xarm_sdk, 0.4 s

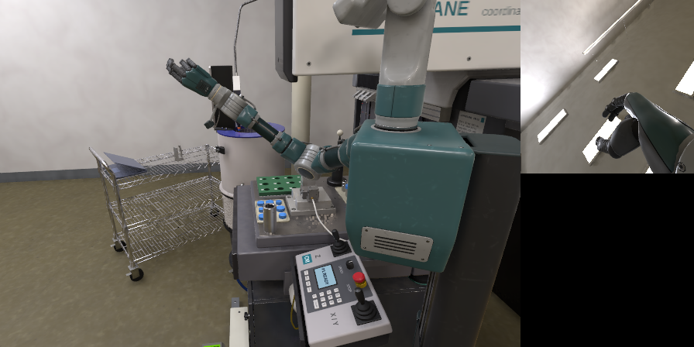R 718 -268 590, 79 -26 55, 9 94 32, 38, tips 15 20 124, 23 73 125, 6 73 125, -10 40 66, -21 39 60. Base. Camera 61 570 610, 38 -85 -36, -92 -40 -3
arm.set_servo_cartesian([717.5, -268.4, 590.3, 30.3, 50.6, 18.9])
arm.set_gripper_position(334)
arm.move_thumb(15.1, 20.3, 124.1)
arm.move_index(23.5, 73.0, 125.1)
arm.move_middle(5.9, 73.1, 124.9)
arm.move_ring(-9.9, 40.1, 65.6)
arm.move_little(-21.5, 39.2, 59.9)
base.move(0.0, 0.0, 0.0)

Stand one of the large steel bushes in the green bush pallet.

arm.set_servo_cartesian([732.9, -357.9, 558.4, 57.9, 50.7, 35.9])
arm.set_gripper_position(336)
arm.move_index(23.5, 73.1, 125.0)
arm.move_middle(5.9, 72.4, 124.9)
arm.move_ring(-10.0, 40.4, 66.0)
arm.move_little(-21.3, 39.1, 60.1)
